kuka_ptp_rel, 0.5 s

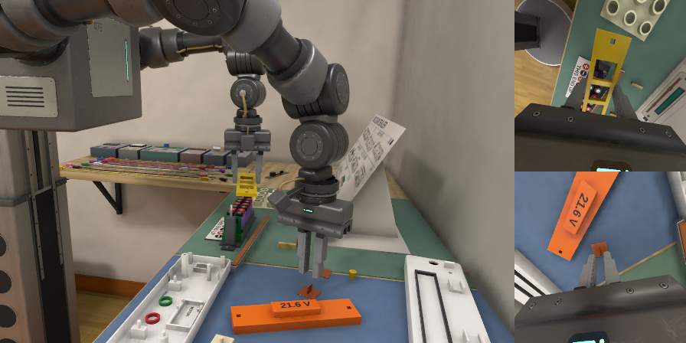R joints 98 27 -128 86 -56 9 92, 571 -277 48, 0 0 -100, -85 53 0, 15. L joints 100 5 -110 109 -69 3 107, 438 46 115, 0 0 -100, 100 7 0, 46. Torso joints 765. Camera 498 -830 337, -4 97 -23, 100 5 3

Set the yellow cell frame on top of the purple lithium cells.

L: PTP_REL {A1 -0.27, A2 -5.61, A3 0.19, A4 -4.32, A5 0.56, A6 1.30, A7 -7.48}
L: GRIP(40.4)
